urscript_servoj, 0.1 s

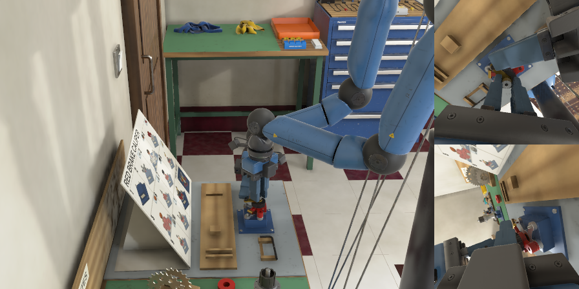R joints 3 -2 71 73 -71 -16, 447 -34 84, 25 89 -37, -10 -36 -93, 0. L joints -35 7 89 0 -96 164, 409 -14 96, 0 0 -100, -78 -63 0, 20. Torso joints 836. Base. Camera 556 1164 881, -2 -88 -47, -100 3 -1
servoj([0.0562, -0.0269, 1.2390, 1.2743, -1.2466, -0.2708]) # right
rq_move(255) # right
servoj([-0.6109, 0.1248, 1.5542, -0.0014, -1.6801, 2.8650]) # left
rq_move(201) # left
set_torso([0.836])
set_base([0.000, 0.000, 0.0000])

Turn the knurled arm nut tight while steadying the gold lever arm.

servoj([-0.6108, 0.1249, 1.5542, -0.0014, -1.6803, 2.8633]) # left
rq_move(225) # left
set_base([0.000, 0.000, 0.0002])
